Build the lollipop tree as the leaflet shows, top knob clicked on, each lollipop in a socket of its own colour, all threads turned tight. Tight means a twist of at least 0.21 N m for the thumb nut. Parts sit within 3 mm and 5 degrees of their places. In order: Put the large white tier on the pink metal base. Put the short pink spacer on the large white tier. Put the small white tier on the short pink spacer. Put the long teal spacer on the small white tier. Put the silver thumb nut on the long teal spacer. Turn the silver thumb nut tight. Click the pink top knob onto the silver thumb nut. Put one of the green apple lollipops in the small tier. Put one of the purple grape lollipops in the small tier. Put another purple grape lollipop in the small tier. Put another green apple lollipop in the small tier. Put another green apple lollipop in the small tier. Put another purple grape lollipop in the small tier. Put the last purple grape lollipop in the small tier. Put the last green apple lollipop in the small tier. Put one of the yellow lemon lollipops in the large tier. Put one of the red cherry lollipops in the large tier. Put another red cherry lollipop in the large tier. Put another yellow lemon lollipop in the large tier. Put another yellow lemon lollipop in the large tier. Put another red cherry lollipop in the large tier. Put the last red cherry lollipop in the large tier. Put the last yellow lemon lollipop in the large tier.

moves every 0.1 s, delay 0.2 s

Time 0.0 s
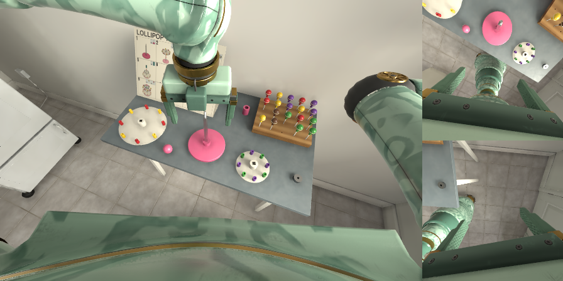C560 R638598272500600500600500495110e575557305 L494579308500600500600500495110e422513310 E503559

hold
B501502505
B505507519
R499499500 B509514537
B513520551
L497500501 B515525561
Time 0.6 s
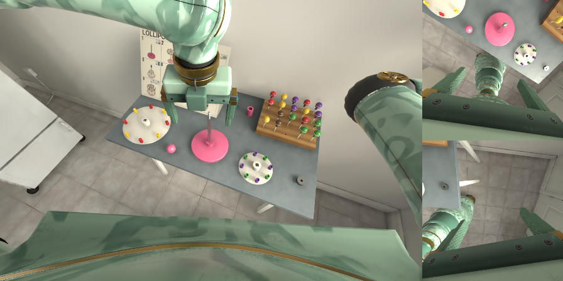C559 R638598272500600500600500495110e574557305 L494578308500600500600500495110e421513310 E503559

B516526564
B515525562
B513520552
B509514537
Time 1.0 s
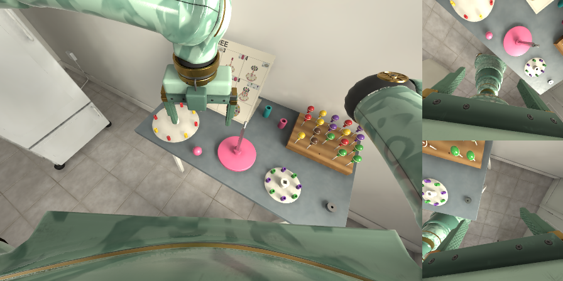C560 R638598272500600500600500495110e575557305 L494579308501600500600499495110e423513309 E503559

B505508519
hold
hold
hold
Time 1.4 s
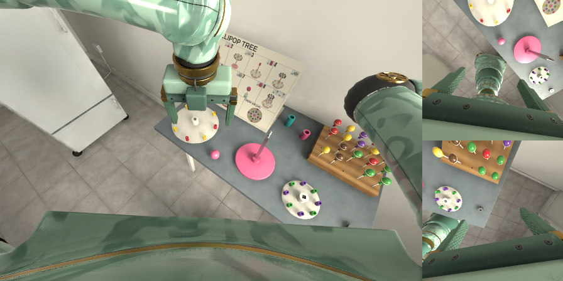C560 R638598272500600500600500495110e575557305 L494579308501600500600499495110e422513310 E503559

hold
hold
hold
hold
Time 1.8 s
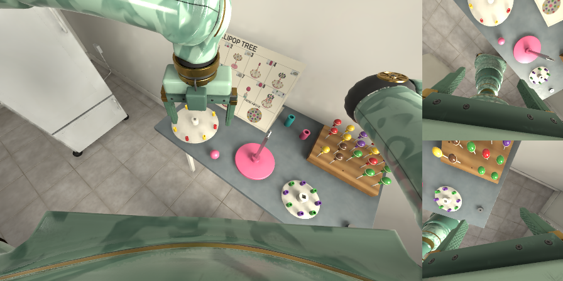C560 R638598272500600500600500495110e575557305 L494579308500600500600500495110e422513309 E503559

E495500
E473500
E441501
E409501
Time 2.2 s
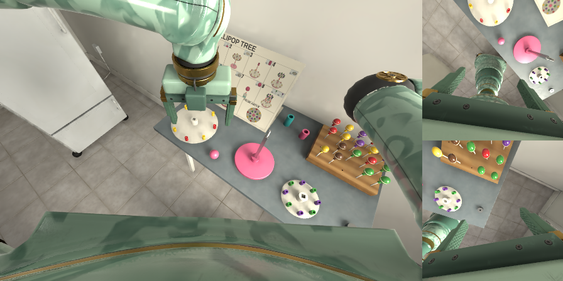C560 R637598276500600500600500498110e573557307 L492579308500600500600500498110e420513308 E501559

E389501
E390501
E411501
E444500
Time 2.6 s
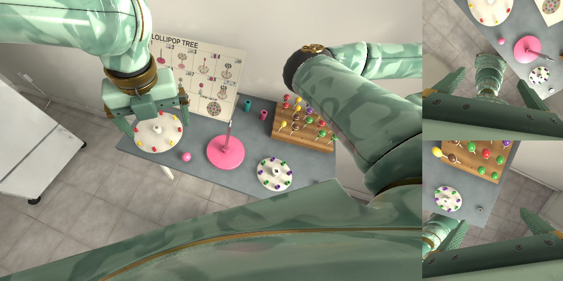C560 R608598327500600500592500538110e537557330 L463578299500600500593500538110e397513270 E478560

hold
hold
hold
hold
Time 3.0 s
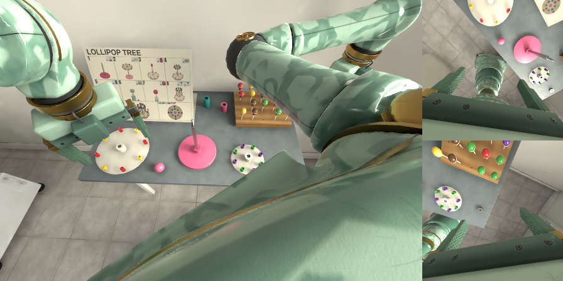C560 R588598346500600500583500555110e518557335 L451578291500600500584500555110e392513249 E467560

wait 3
R501499499
R503497499499499498500
R506494498498498496500
R509492498496496495500e503507499
R511489497495495494500e505510499
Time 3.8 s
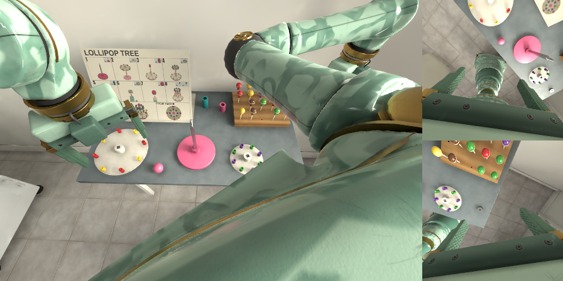C560 R589597347502600499583499556110e518557335 L451578291500600500583500555110e392513249 E467560

R514486497494495492500e505511499
R515482496492494490500e506511499
R516479496490493488500e507513498
R517475496489492486500e508515497
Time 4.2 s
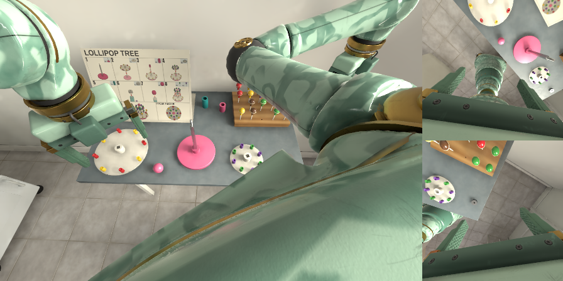C560 R594592345512599492578495562110e520561335 L451578291500600500583500555110e392513249 E467560

R517471496488491485500e509517496
R514467496486491483500e510518496
R512462497483491481500e511520495
R508459499482491480500e512521494
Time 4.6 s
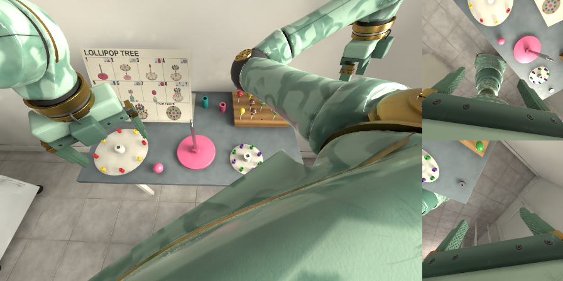C560 R601581344534592479569492572110e524568334 L451579291500600500583500555110e392513249 E467560

R503456500480492478500e513522492
R496453501478493476500e514523491
R488452503477493474500e515524489
R478452505476494472500e516525487
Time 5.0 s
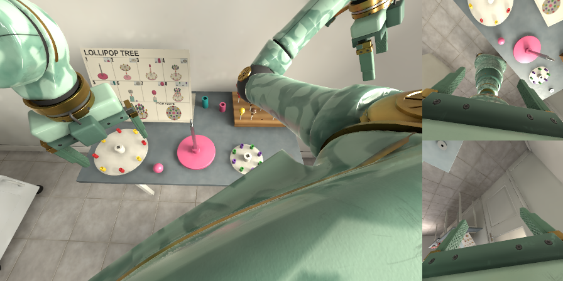C560 R603563344562569462557494582110e529576331 L451578291500600500583500555110e392513249 E467560

R468455507475495470500e518525486
R457461509475497469500e519525484
R445468509475498466500e521525483
R435477508476499464500e523525481
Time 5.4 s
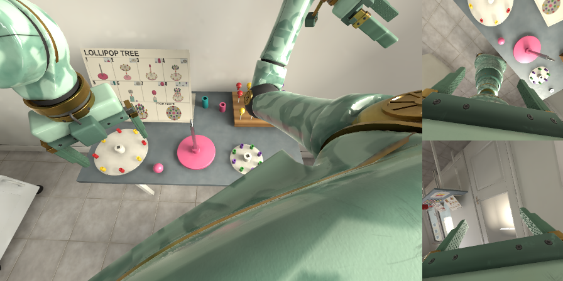C560 R592543347585523452549503587110e536586325 L451578291500600500583500555110e392513249 E467560

R427487503480501458500e529524479
R425494493495503443500e545520480
R435498483514498428500e563511485
R452502479525489424500e570498491
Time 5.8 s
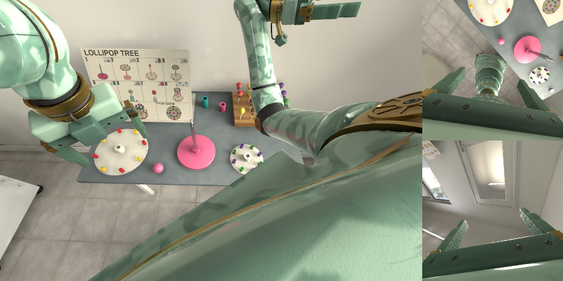C560 R564534349579460454550501586110e549596317 L451578291500600500583500555110e392513249 E467560

R462509479526480424500e567488494
R465519480520475425500e561481495
R466532480513472423500e559475495
R468544479509472420500e555467498
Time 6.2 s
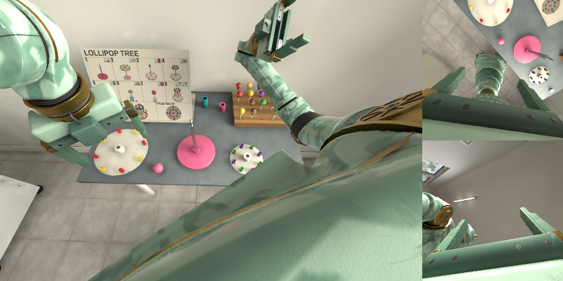C560 R543537341518421441496439579110e576593314 L451578291500600500583500555110e392513249 E467560

R468551472514479424500e546456508
R467545467531492448500e530449521
R473532469547500483500e513450528
R483525477554500506500e506453526
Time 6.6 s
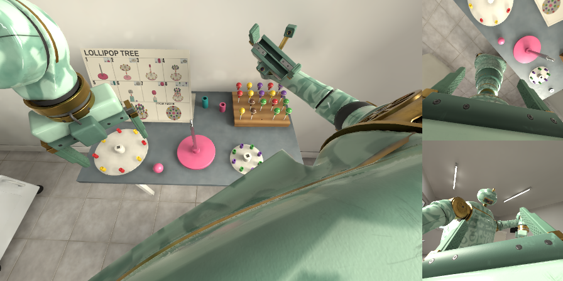C560 R529556331462448423421476556110e594577317 L451578291500600500583500555110e392513249 E467560

R495525485554496514500e506455519
R506527493551492517500e507458513
R514527501548488517500e510459507
R520526509545484517500e513461501
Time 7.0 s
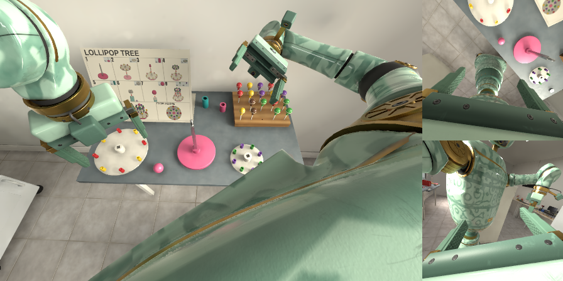C560 R523567322465510407424439522110e597558325 L451578291500600500583500555110e392513249 E467560

R525523514541482516500e514466496
R529521517539479514500e516470491
R532518519535478512500e517474488
R533515520531477511500e516480486
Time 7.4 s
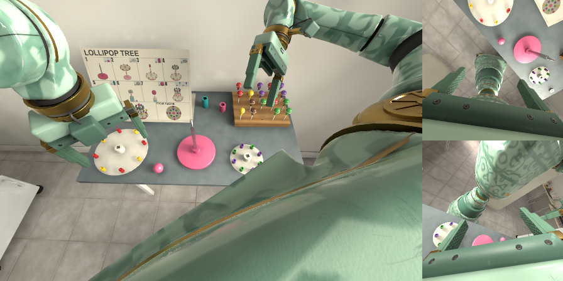C560 R532578326477559423444427461110e603544324 L451578290500600500583500555110e392513249 E467560

R533513520528475509500e517486483
R532511519526475507500
R530509517522476506500
R528508515520476505500
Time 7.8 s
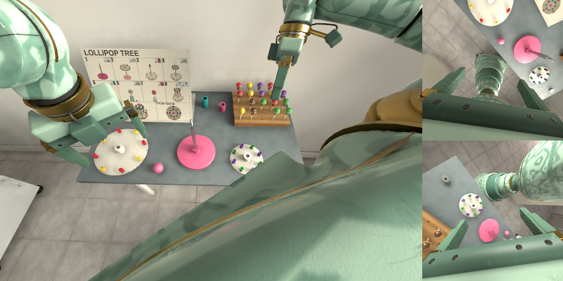C560 R545585335488586450476448418110e610537317 L451578291500600500583500555110e392513249 E467560

R525507513517477503500e513500483 Le500500501
R522506512515478502500e511506484 Le500500501
R519505511513479502500e510507484 Le500500501
R517505509512480501500e510504485
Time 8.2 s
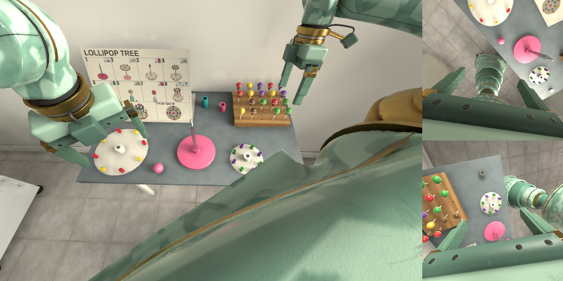C560 R557588342495596473510473404110e616535310 L451578290500600500583500555110e392512249 E467560

R514506507511482501500e508506487
R511505506509485500500e506508488 Le500501501
R509504505507486500500e505507490
R506503504506488500500e503505492
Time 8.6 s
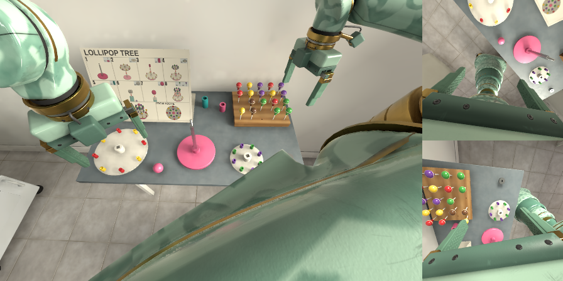C560 R563590346499599489537490408110e619538304 L451578290500600500583500555110e392513249 E467560

R505503502505490500500e503507492
R503501502504492500500
R503501502503495500500
R502501501502497500500
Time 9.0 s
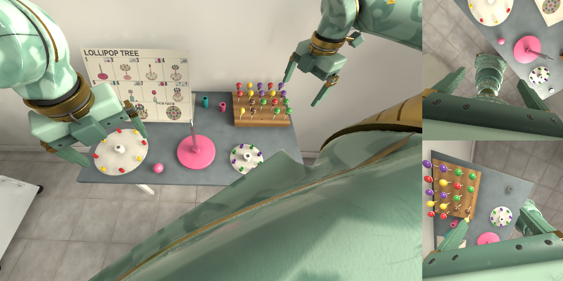C560 R566592347500600498552498415110e620541301 L451578291500600500583500555110e392514249 E467560

hold
hold
hold
hold
